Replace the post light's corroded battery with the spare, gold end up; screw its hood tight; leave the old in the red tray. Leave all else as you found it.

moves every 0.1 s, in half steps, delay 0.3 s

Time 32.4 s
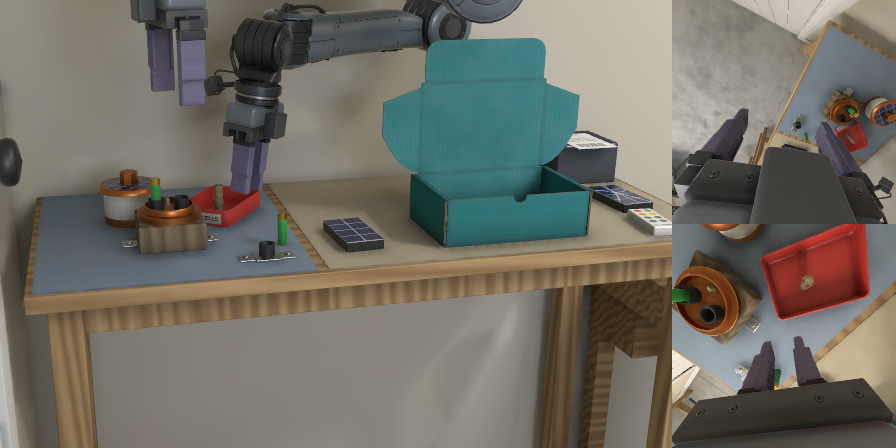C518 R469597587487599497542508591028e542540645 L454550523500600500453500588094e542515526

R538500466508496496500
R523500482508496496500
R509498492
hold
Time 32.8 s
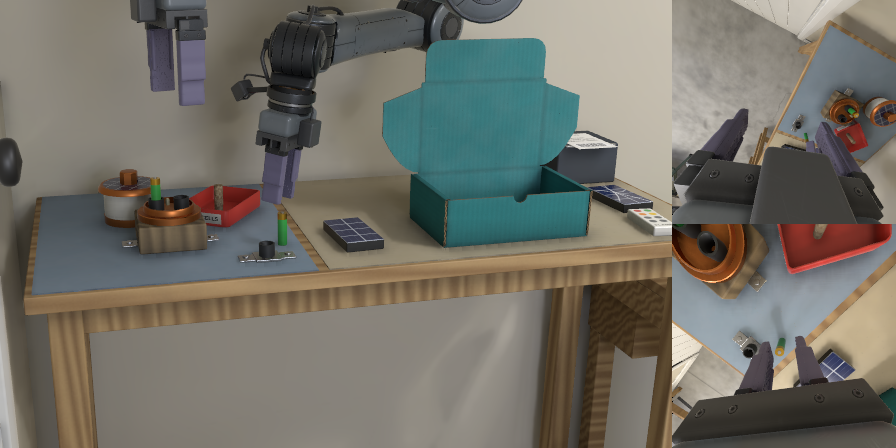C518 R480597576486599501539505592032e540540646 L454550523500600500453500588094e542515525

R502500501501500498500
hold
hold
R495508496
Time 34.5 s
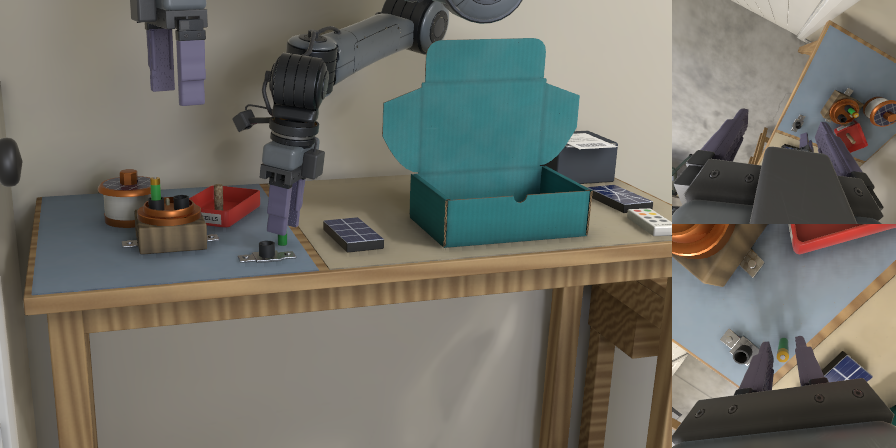C518 R482607573489599505537500593032e534539645 L454550523500600500453500588094e542515526

hold
hold
hold
hold
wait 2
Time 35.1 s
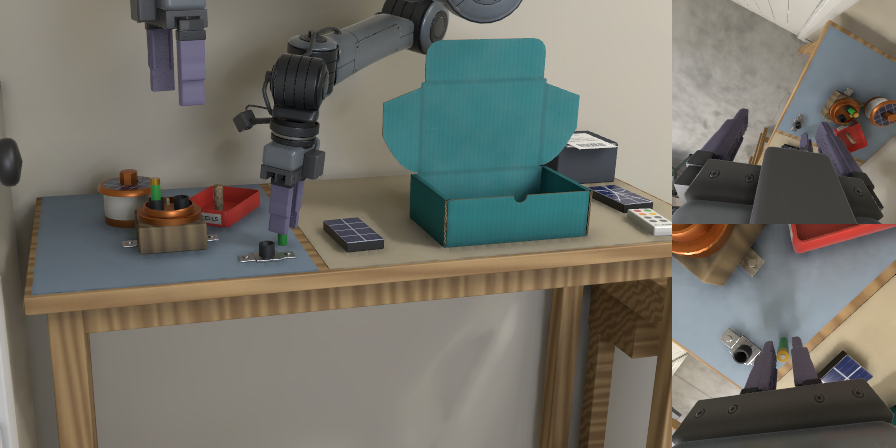C518 R482607572489599505537500593017e534539645 L454550523500600500453500588094e542515526

hold
R500490500
R497478500
R496468502
R492464501502502501500
R472468501502504501500
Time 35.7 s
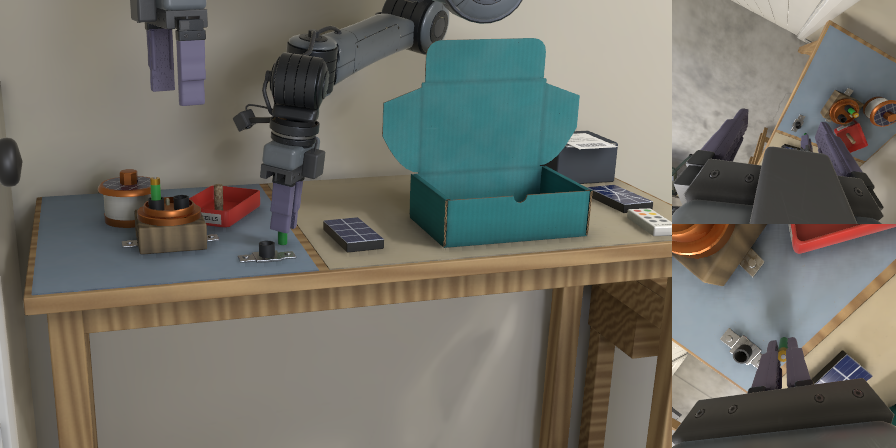C518 R482607573489599505537500593013e534539645 L454550523500600500453500588094e542515526

R448470503
R428468506500504500500
R418466506
R414466505502504501500
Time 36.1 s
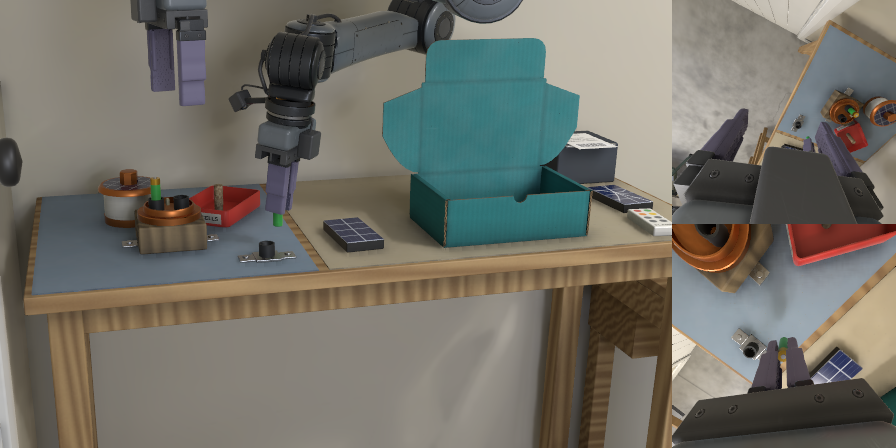C518 R479599573488599505539500592013e536540643 L454550523500600500453500588094e542515526

R415468507502504501500
R420472507500504500500
R431478506
R449486504500502500500
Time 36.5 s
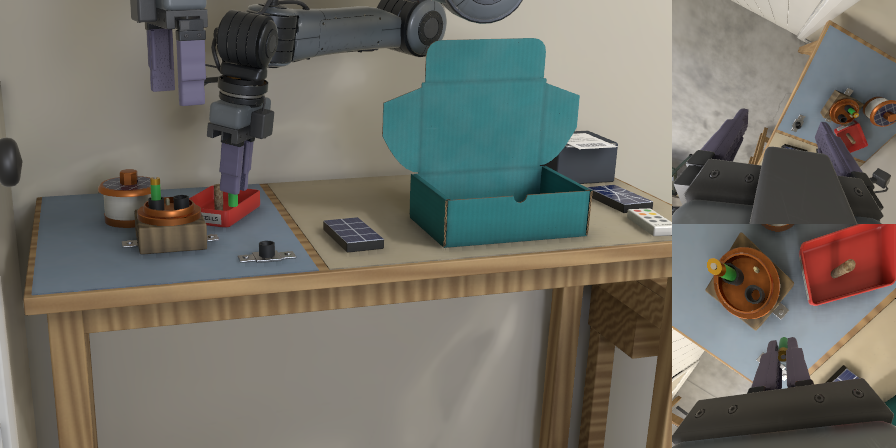C518 R462592574488599506541499591013e530539634 L454550523500600500453500588094e542515526

R468494503499504502500
hold
R497500500
hold
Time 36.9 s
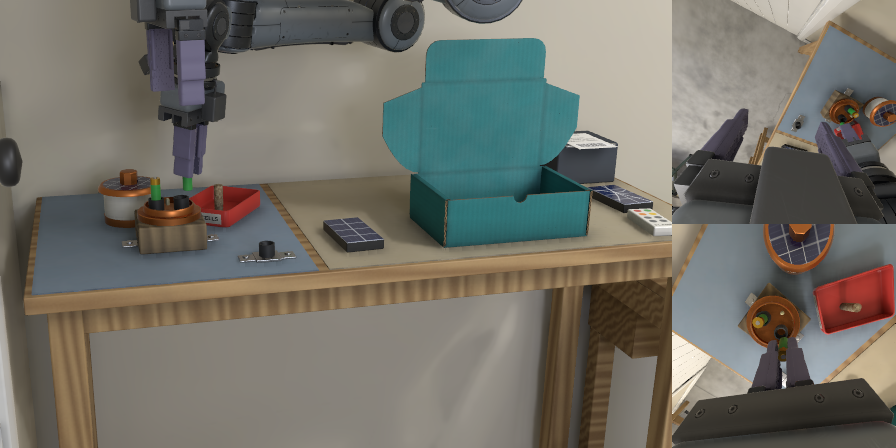C518 R447587575489599506543499590013e521537628 L454550523500600500453500588094e542515526

hold
R500508500
R502516501
R502518501
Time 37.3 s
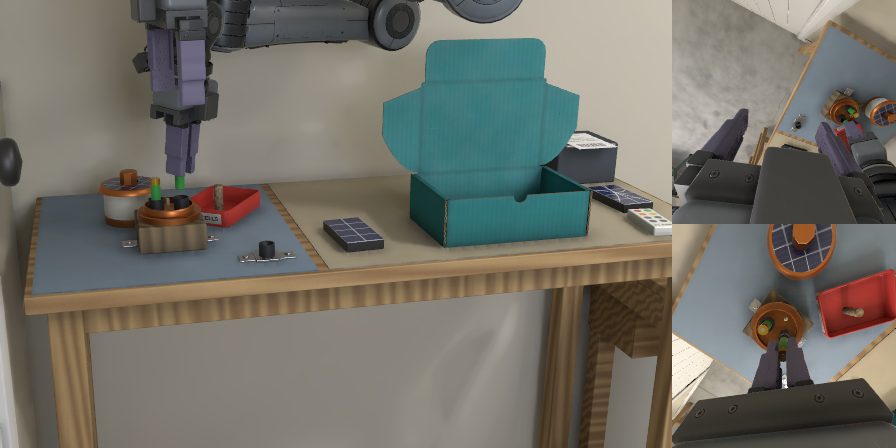C518 R445587575488599506544500590013e519536628 L454550523500600500453500588094e542515526

R501520498498500499500
R501520498
R500520500
R500518500
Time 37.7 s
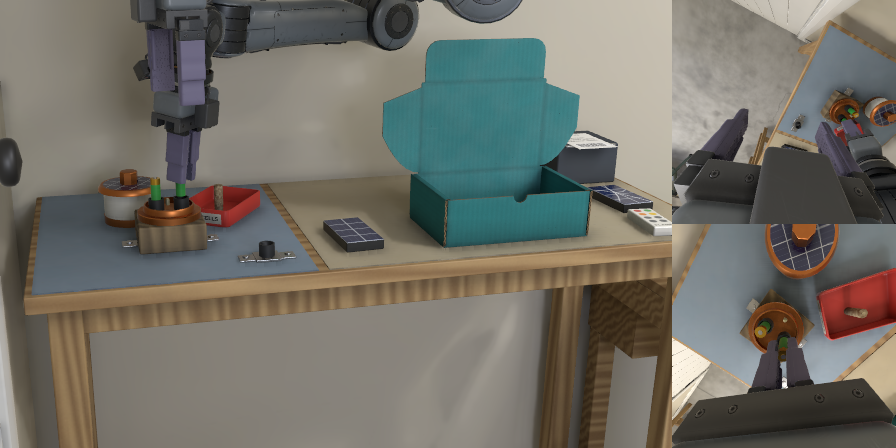C518 R445591575489599506544500590013e519536629 L454550523500600500453500588094e542515526

R500514500
R500508500
hold
hold
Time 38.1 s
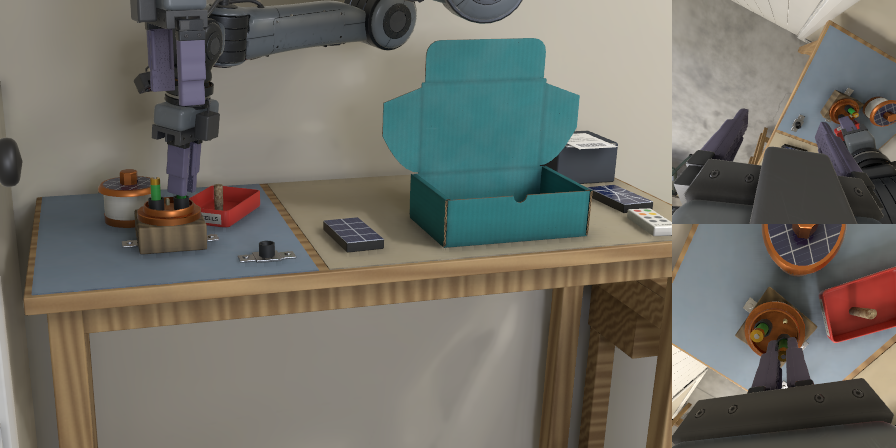C518 R445595575489599505544500590013e518536630 L454550523500600500453500588094e542515526

R500504500500500500510
hold
hold
hold
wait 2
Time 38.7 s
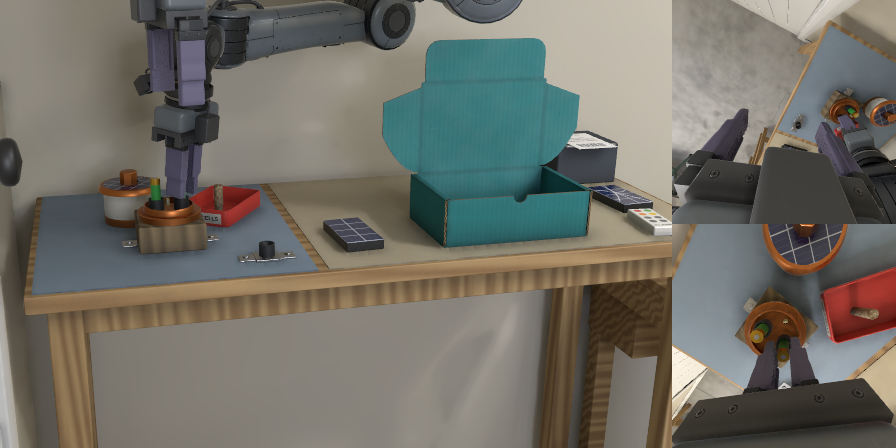C518 R445595575489599505544500590023e518536630 L454550523500600500453500588094e542515526

R500490500
R502478501
R503468500
R499464502500500497500
R486472515498502496500
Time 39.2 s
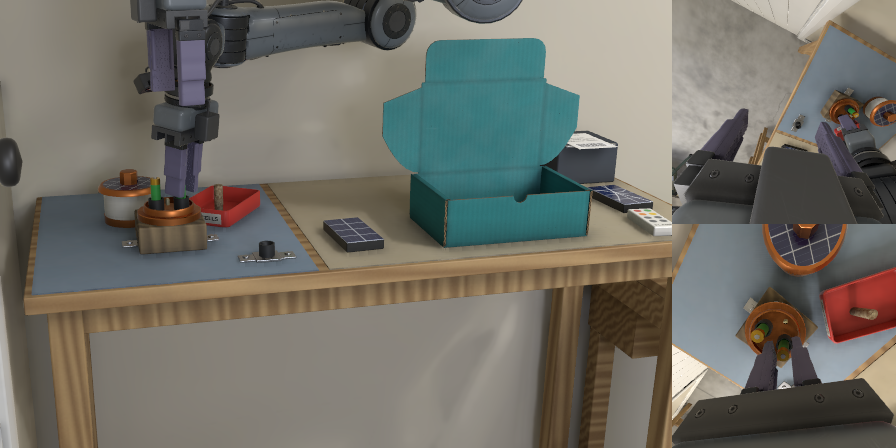C518 R445594575489599505544500590023e518536630 L454550523500600500453500588094e542515526

R472484531496504495500
R457494548496504492500
R445500556498504493521
R439504562496504495500
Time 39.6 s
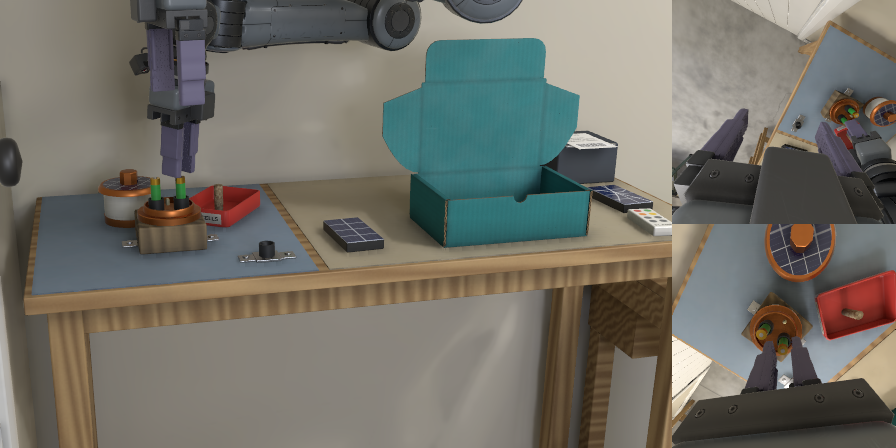C518 R443587577491599504545501589023e520536627 L454550522500600500453500588094e542515526

R439506564496504495500
R444508558498504496500
R450508550500504497500
R465506536500504497500
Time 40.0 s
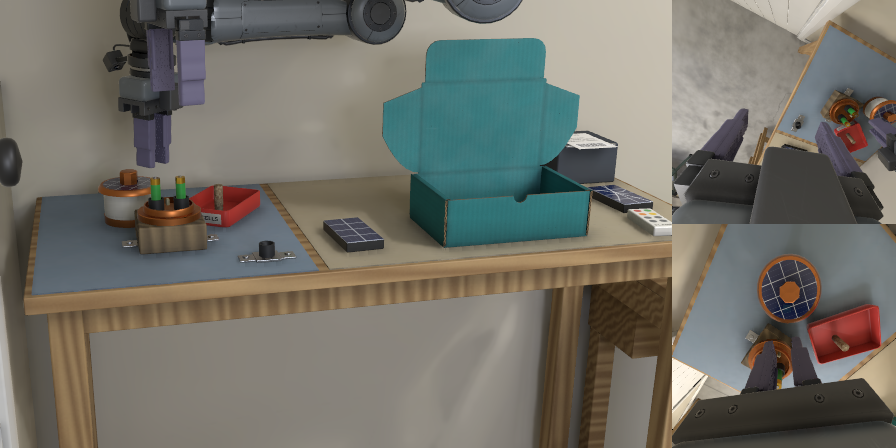C518 R431588590496600501548501588028e514534626 L454550523500600500453500588094e542515526

R480504520500504497500
R491504508
hold
R500500500500500500500
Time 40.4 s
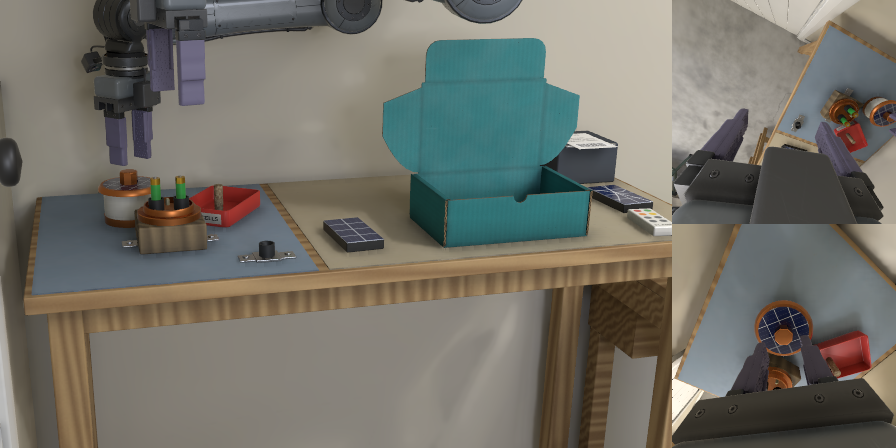C518 R422589600499600500551500586044e505530628 L454550523500600500453500588094e542515526

hold
R500502500
R500508500
R499516502
R499526502
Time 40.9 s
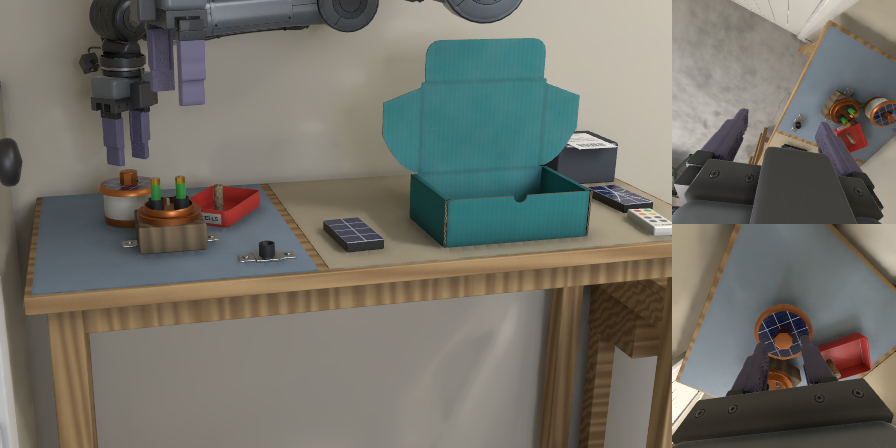C518 R421590600500600500551500586044e504530628 L454550523500600500453500588094e542515526

R499532502
R500528500
R500520500
hold
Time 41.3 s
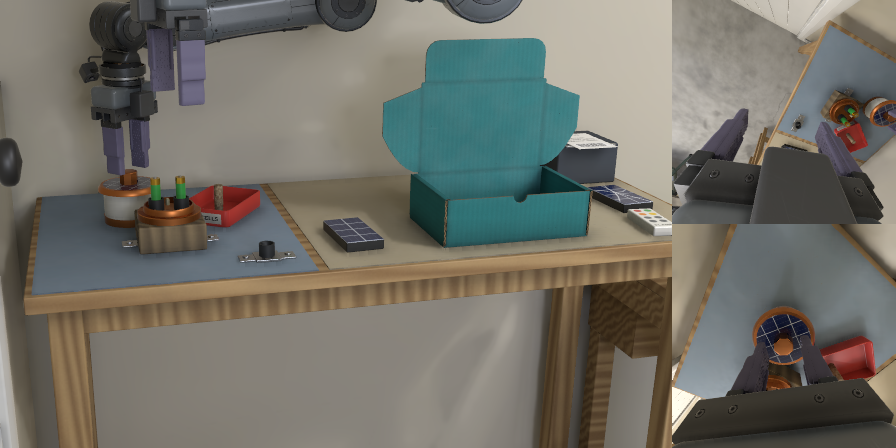C518 R421594601500600500551500586044e503529629 L454550523500600500453500588094e542515526

R500502500
R500500500500500500460
R500500500500500500460
R500500500500500500460
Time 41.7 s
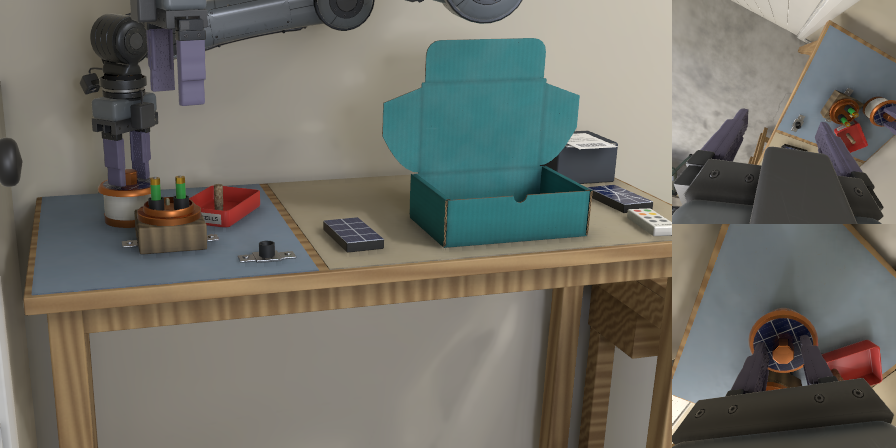C518 R421598600500600500551500586044e502529631 L454550523500600500453500588094e542515526

R500500500500500500460
hold
hold
hold
hold
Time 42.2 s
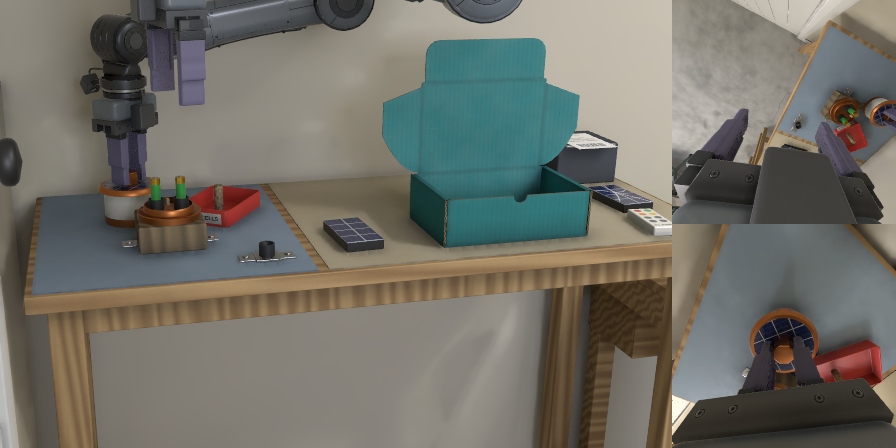C518 R421598600500600500551500586027e502529631 L454550523500600500453500588094e542515526

R500490500
R500474500500498500500
R498452499500494500500
R498432499500492500500
R498416499500492500500
R501410498500492500500
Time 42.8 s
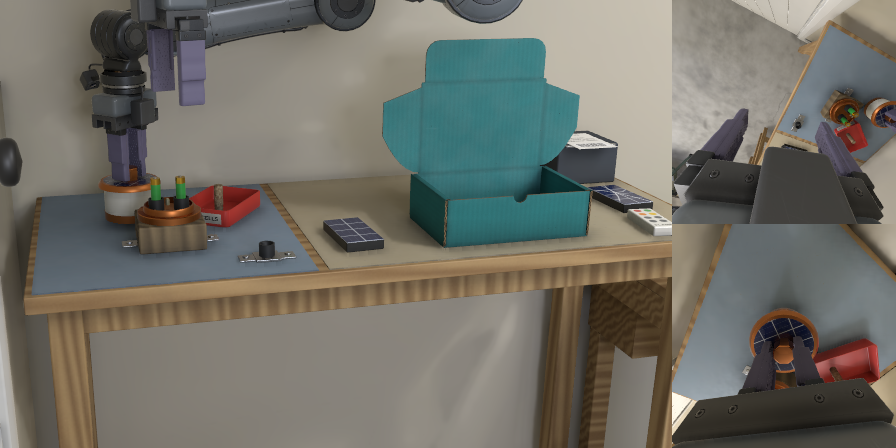C518 R421595600500600500550500586027e503529630 L454550523500600500453500588094e542515526

R506420492501490498500
R513436482501490498500e511500466
R528462463500492500500
R542486444500492500500
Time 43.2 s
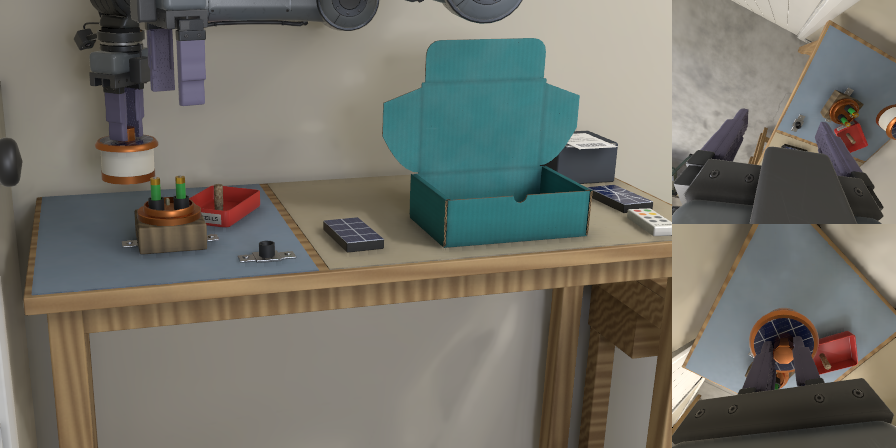C518 R421578600499600500545500589027e504529623 L454550523500600500453500588094e542515526

R551496431500490500500
R553498425500490500500
R553502430500492497500
R546502439498492499500
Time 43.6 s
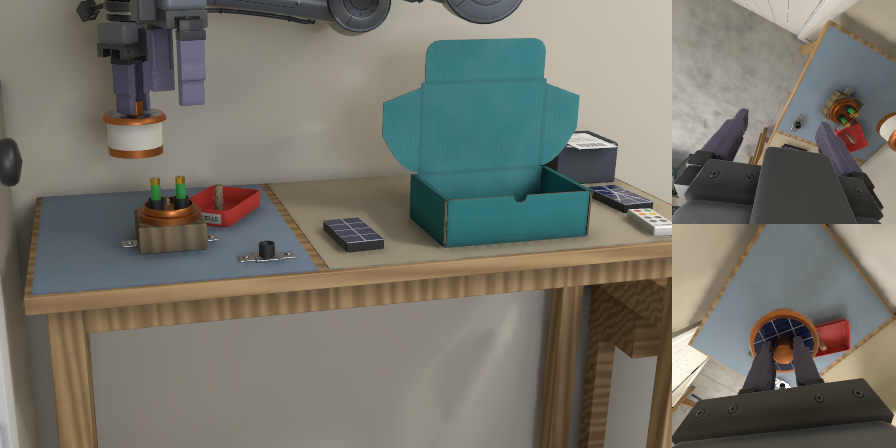C518 R427569593500600500539500592027e509530616 L454550523500600500453500588094e542515526

R531500458500494500500
R519500474
R507498488
hold
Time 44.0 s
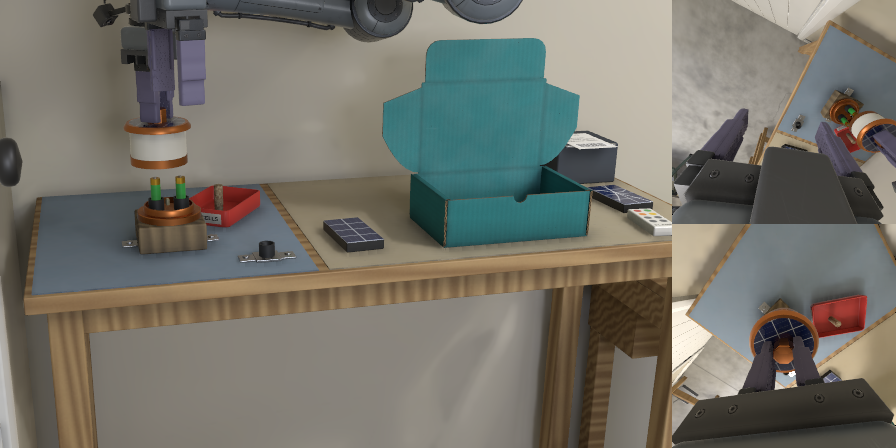C518 R438569578500600500532500595027e516532611 L454550523500600500453500588094e542515525

hold
R500500500
R500502500
R500512500
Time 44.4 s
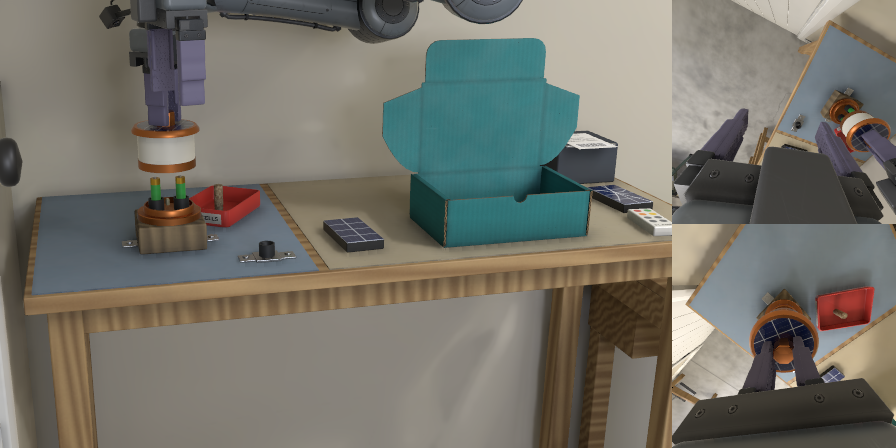C518 R440569574500600500531500595027e518532610 L454550523500600500453500588094e542515526

R500524500
R502542501
R500554500
R500548500
R499532502
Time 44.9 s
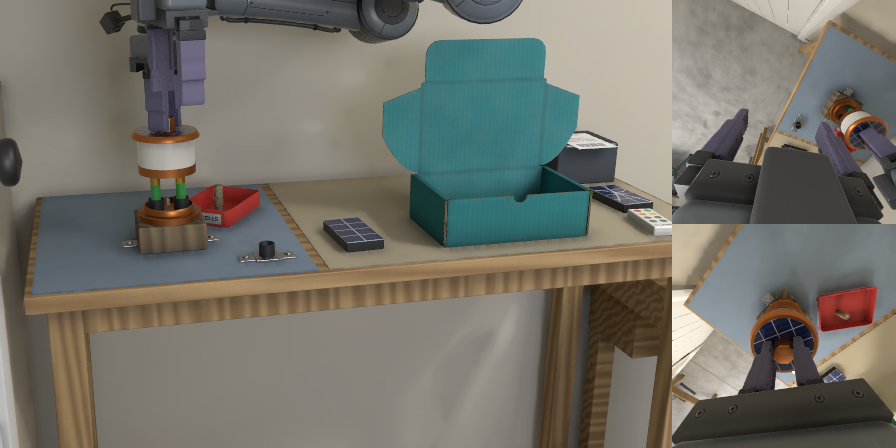C518 R441572574500600500531500595027e517532612 L454550523500600500453500588094e542516525

R500524500
R500520500
hold
R500504500
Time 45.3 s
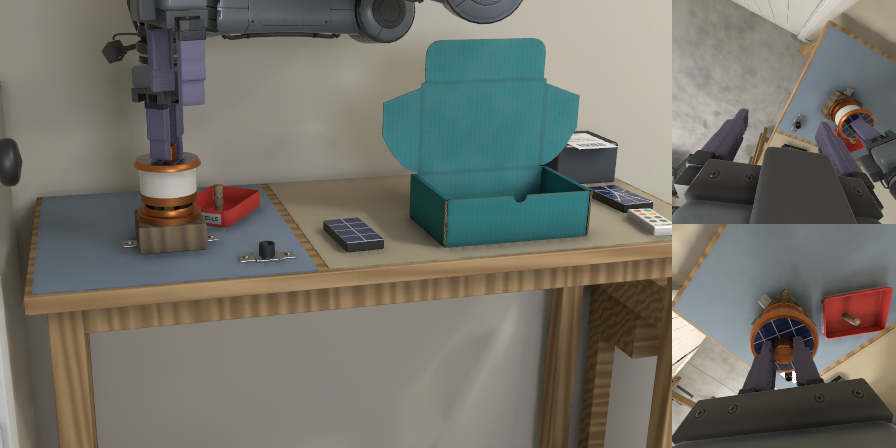C518 R441582574500600500531500595027e516533616 L454550523500600500453500588094e542516525

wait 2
R500504500500524500500
R500504500500554500500
R500504500500580500500
R500504500500598500500
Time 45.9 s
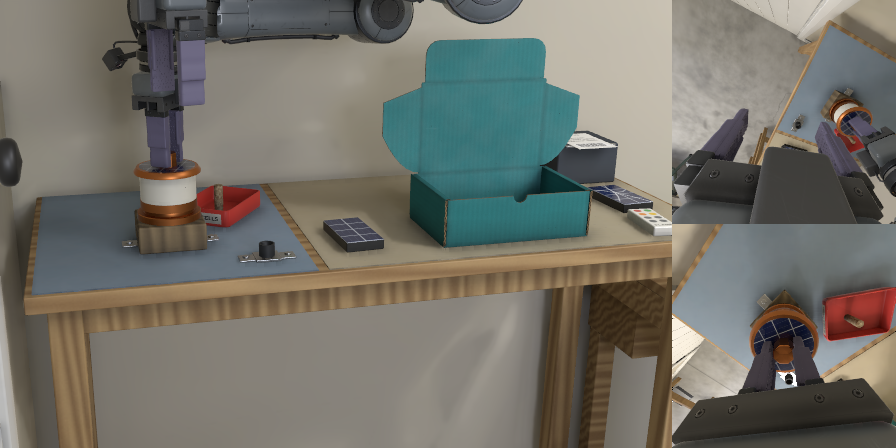C518 R441584574500600500531500595027e516533617 L454550523500600500453500588094e542515525

R500504500500608500500
R500504500500610500500
R500504500500610500500
R500504500500610500500
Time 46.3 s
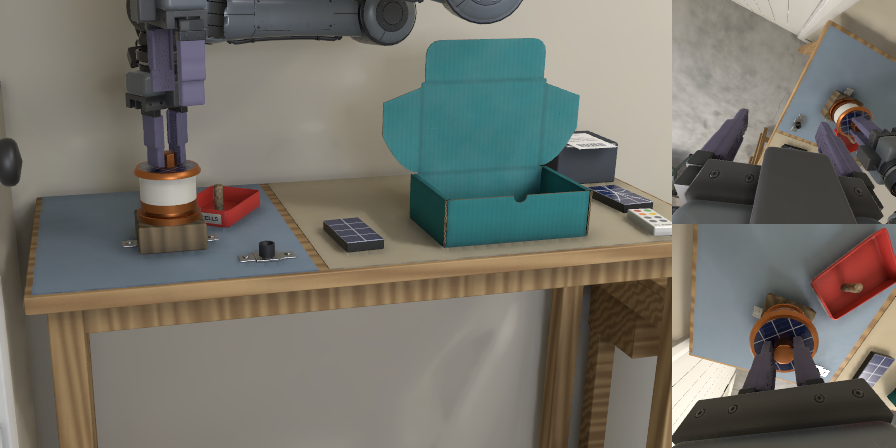C518 R440584574500600500577500564027e517534619 L454550523500600500453500588094e542516526

R500504500500608500500
R500504500500608500500
R500504500500610500500
R500504500500610500500
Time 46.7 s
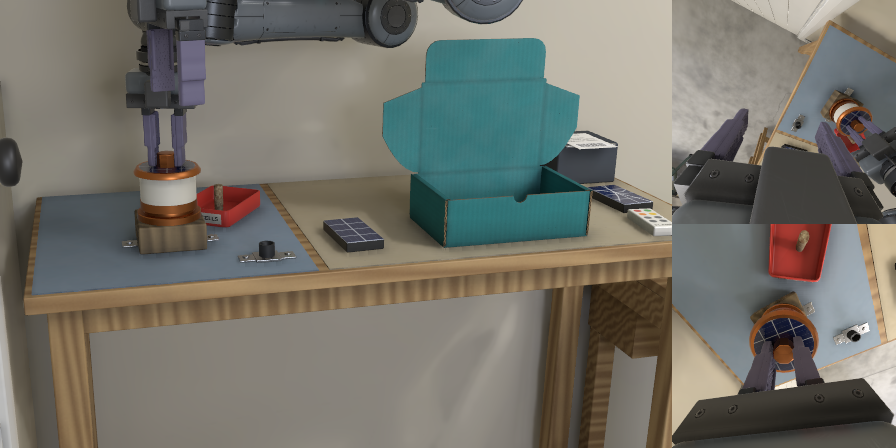C518 R440584574500600500599500486027e518535621 L454550523500600500453500588094e542516525

R500504500500610500500
R500504500500610500500
R500504500500610500500
R500504500500610500500
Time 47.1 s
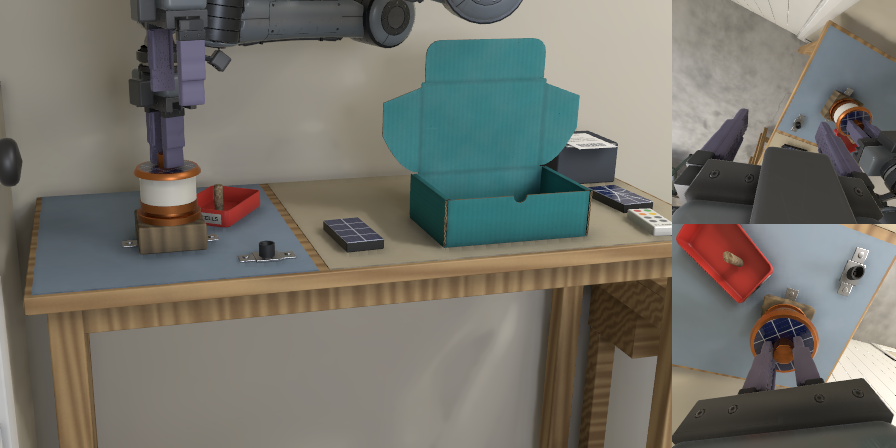C518 R440584574500600500557500418027e517534622 L454550523500600500453500588094e542515525

R500504500500610500500
R500504500500610500500
R500504500500610500500
R500504500500610500500
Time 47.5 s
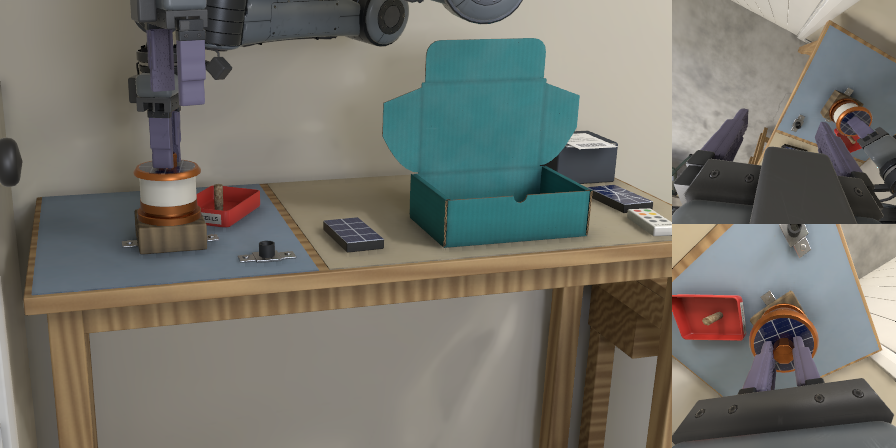C518 R440584574500600500488500401027e514533621 L454550523500600500453500588094e542516525

R500504500500610500500
R500504500500610500500
R500504500500608500500e494494488
R500504500500608500500e502500494
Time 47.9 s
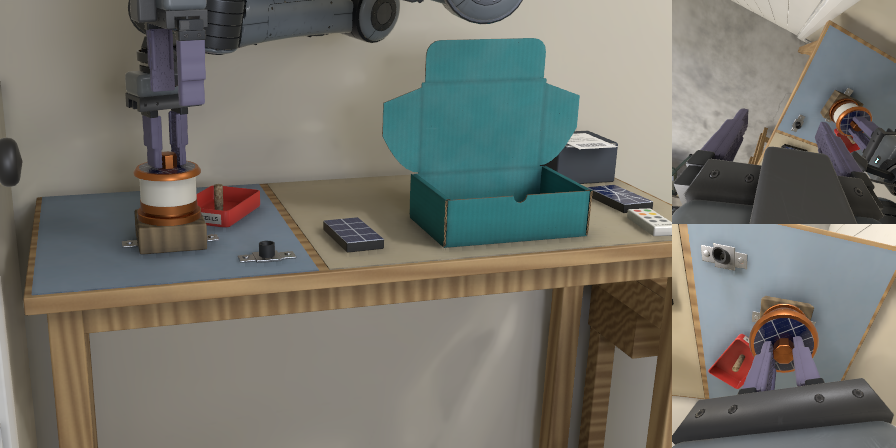C518 R440584574500600500418500442027e510531619 L454550523500600500453500588094e542516525

R500504500500610500500e502500497
R500504500500610500500e504502498
R500504500500610500500e502500497
R500502500500606500500e501500496
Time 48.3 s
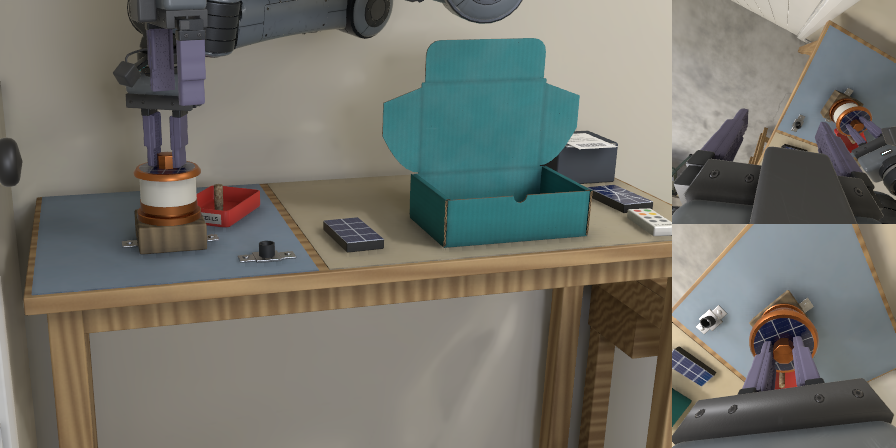C518 R440584574500600500405500531027e508530618 L454550523500600500453500588094e542515525

R500502500500588500500e501500498
R500502500500566500511
R500502500500538500500
hold
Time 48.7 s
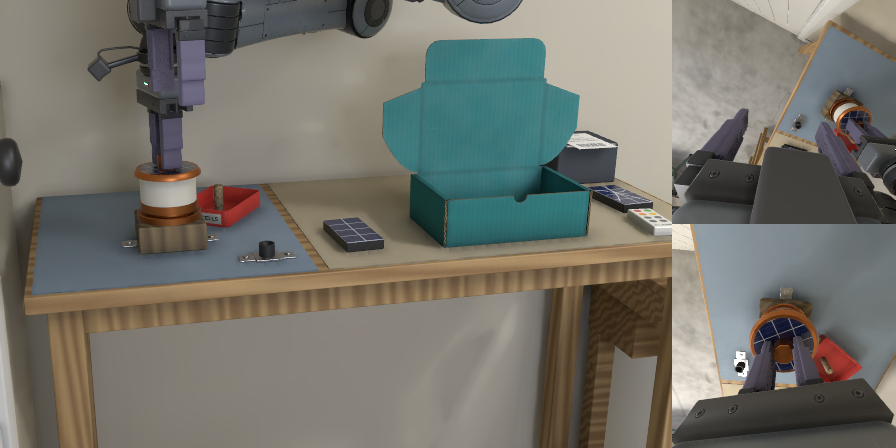C518 R441584574500600500458500591027e508530618 L454550523500600500453500588094e542515526

hold
R501500498500494500500
R501500498500466500500
R500500500500432500500
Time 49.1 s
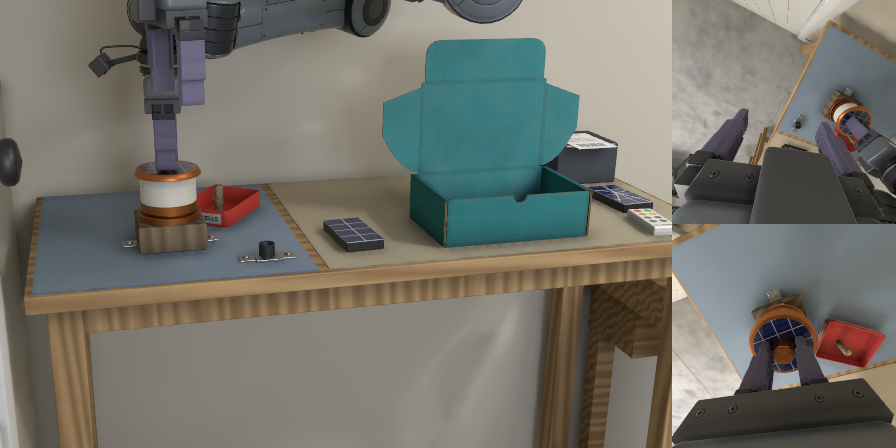C518 R440585574500600500488500599038e507529617 L454550523500600500453500588094e542515525

R500500500500408500500
R500500500500398500500
R500500500498392499500
R500500500498390499500
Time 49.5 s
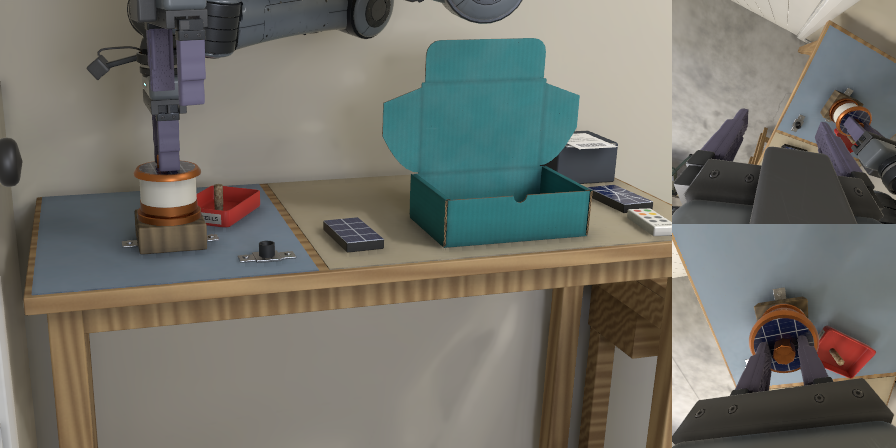C518 R440585574500600500462500593038e509530618 L454550523500600500453500588094e542515526

R500500500500392500500
R500500500500392500500
R500500500500392500500
R500500500500392500500
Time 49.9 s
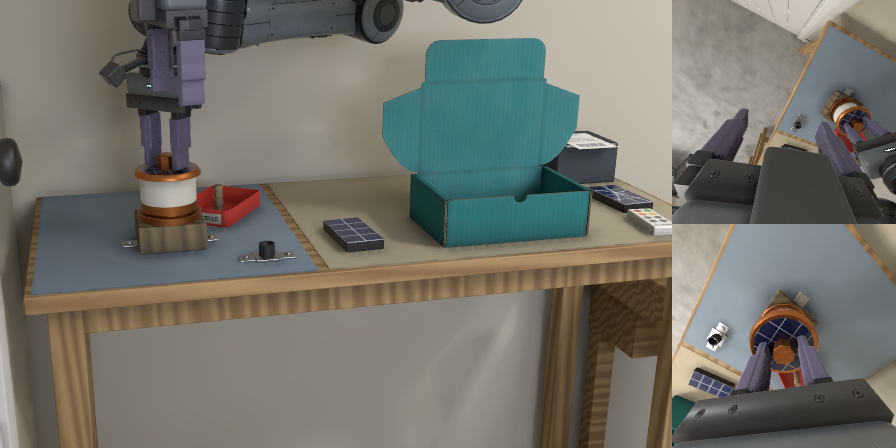C518 R440585574500600500411500545038e513533620 L454550523500600500453500588094e542515526

R500500500498392499500
R500500500498392499500
R500500500500392500500
R501500498500392500500
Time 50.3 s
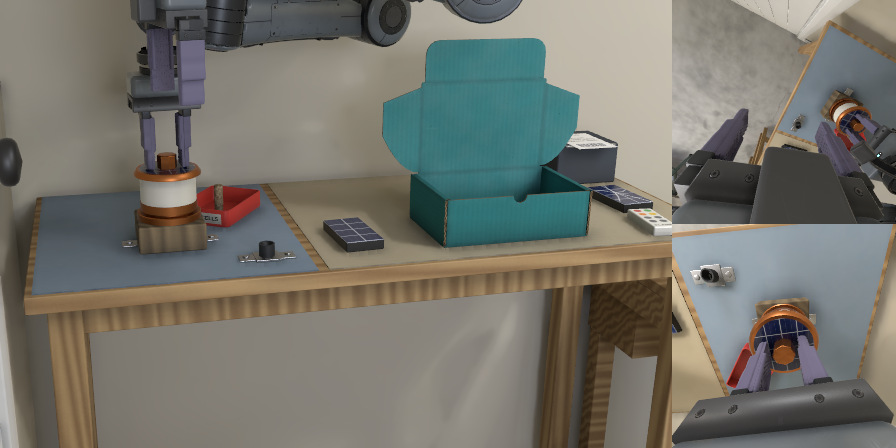C518 R440585574500600501406500465038e516534622 L454550523500600500453500588094e542515526

R500500500500392500500
R500500500500392500500
R500500500500392500500
R500500500498390499500
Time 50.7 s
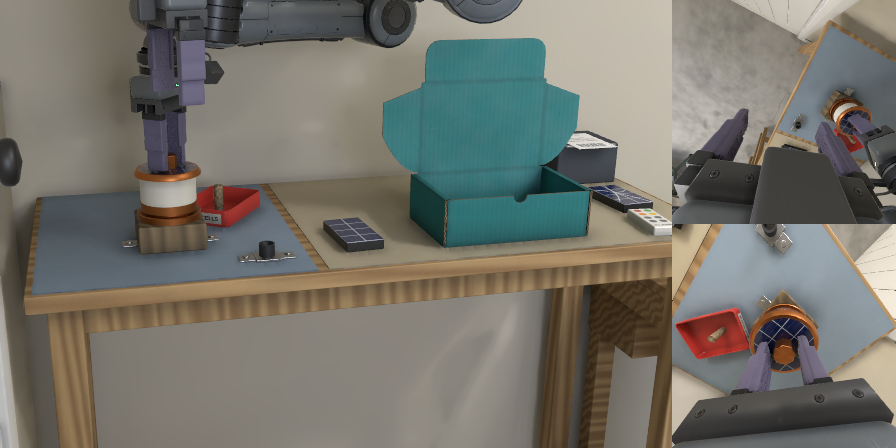C518 R441585574500600500473500404038e517535621 L454550523500600500453500588094e542515526

R500500500498390499500
R500500500500392500500
R500500500502392501500e484492485
R500500500500392500500
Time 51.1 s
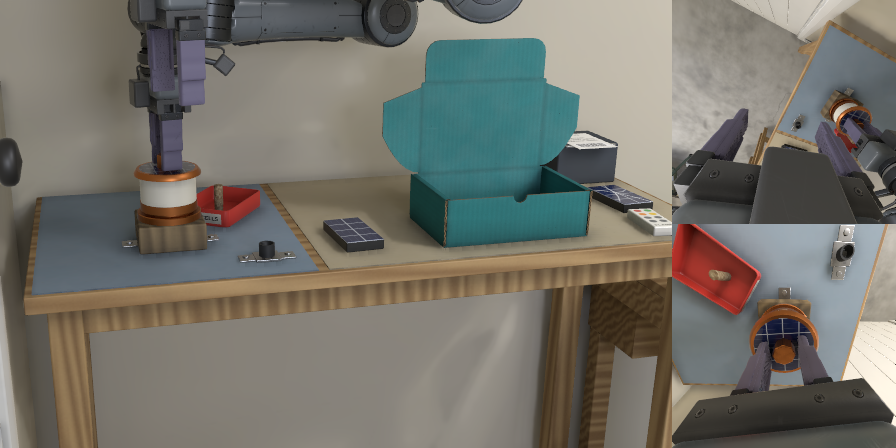C518 R440585574500600500554500416038e518534620 L454550523500600500453500588094e542515526

R500500500500392500500
R500500500500390500500
R500500500501392498500
R498500499500392500500
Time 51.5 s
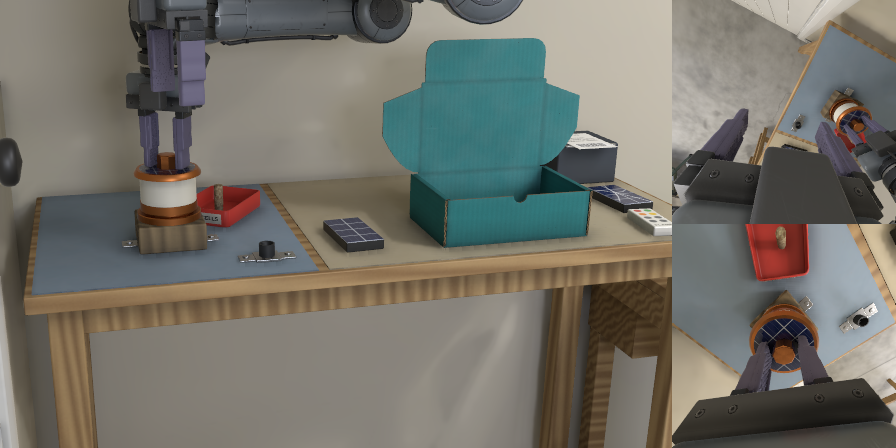C518 R440585574500600500599500483038e515533617 L454550523500600500453500588094e542516525

R500500500500392500500e485490494
R499500502500392500500e496496499
R501500498500392500500e502500501
R502500501500392500500e503500500
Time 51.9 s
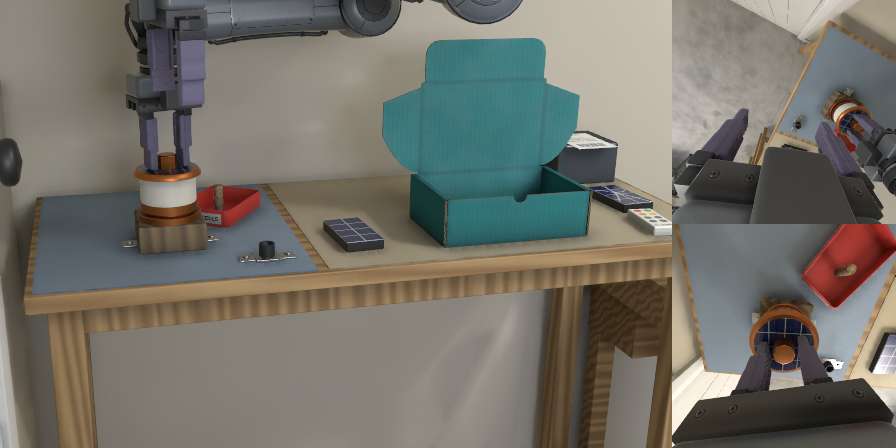C518 R441585574500600500585500553038e511530614 L454550523500600500453500588094e542516525

R500500500500390500500e503502500
R500500500500392500500e500500500
R500500500500402500500e500500500
R500500500500418500500
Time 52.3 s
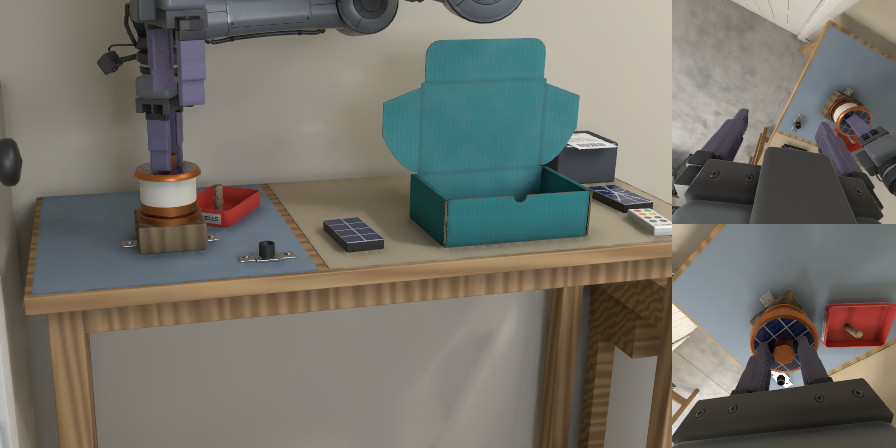C518 R441585574500600500518500598038e510530614 L454550523500600500453500588094e542515526

R500500500500452500500e500500500
hold
hold
R500502500500500500462
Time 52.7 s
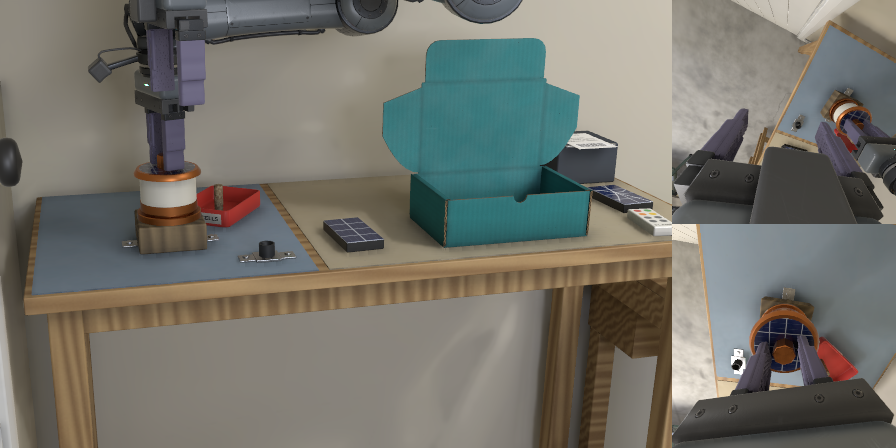C518 R441585574500600500438500579038e510530614 L454550523500600500453500588094e542515525

hold
hold
hold
hold
